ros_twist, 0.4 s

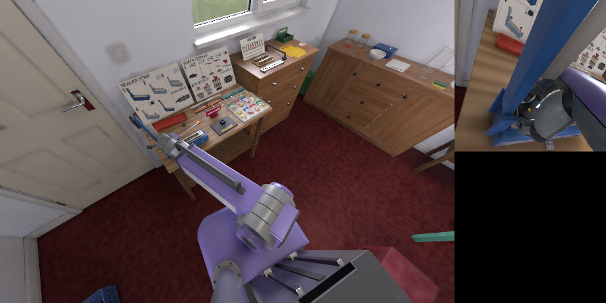R 635 218 87, 8 9 -99, 96 -28 5, 26, tips 15 26 122, 23 67 123, 6 66 123, -8 31 78, -18 32 70. Base. Camera 19 142 831, 49 -23 -84, -43 -90 0

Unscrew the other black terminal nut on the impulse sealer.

twist: {linear: {x: 0.000, y: 0.000, z: -0.001}, angular: {x: -0.01, y: 0.01, z: 1.56}}
gripper: {position: 0.000}
thumb: {thumb_x: 0.006, thumb_y: 0.059, thumb_z: -0.021}
index: {index_x: -0.003, index_y: -0.018, index_z: -0.005}
middle: {middle_x: -0.003, middle_y: -0.025, middle_z: -0.010}
ring: {ring_x: 0.000, ring_y: -0.003, ring_z: -0.008}
little: {little_x: 0.003, little_y: -0.002, little_z: -0.010}
cmd_vel: {linear: {x: 0.000, y: 0.000}, angular: {z: 0.000}}
